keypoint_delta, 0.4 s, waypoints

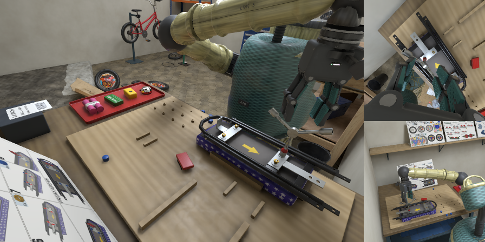R 283 210 364, 0 100 1, -98 0 19, 53. Camera 415, 3 56 83, 100 -5 0

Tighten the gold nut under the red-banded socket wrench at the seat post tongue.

R501520500496500540502501462
